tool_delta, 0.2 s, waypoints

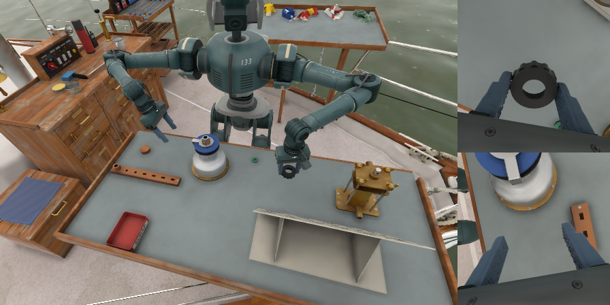R -275 645 691, 41 91 -11, -26 0 -97, 69. L 190 723 541, 1 100 0, -100 1 -6, 55. Base. Camera 1724, -4 75 66, 100 5 0

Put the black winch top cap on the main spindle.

R449505488500499500500 L478546479500500485492 B500500500
